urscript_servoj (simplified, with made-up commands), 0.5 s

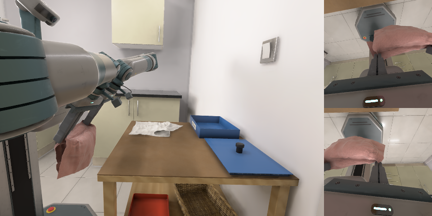R joints 90 47 -82 142 -51 92 -73, 251 -196 85, -55 -1 -84, -13 -99 10, 2. L joints 104 15 -98 127 133 -69 101, 253 -4 86, -56 1 -83, 0 -100 0, 2. Torso joints 551. Base. Camera 553 -689 278, 2 98 -18, 100 -1 4
right: servoj([1.5715, 0.8163, -1.4342, 2.4752, -0.8856, 1.6003, -1.2806])
right: rq_move(251)
left: servoj([1.8235, 0.2544, -1.7162, 2.2230, 2.3136, -1.1988, 1.7558])
left: rq_move(251)
set_torso([0.551])
set_base([0.000, 0.000, 0.0000])

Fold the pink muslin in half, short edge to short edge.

right: servoj([1.5752, 0.8296, -1.3745, 2.4650, -1.0621, 1.6549, -1.4583])
right: rq_move(255)
left: servoj([1.9110, 0.2498, -1.7478, 2.2124, 2.1514, -1.2155, 1.7823])
left: rq_move(255)
set_torso([0.554])
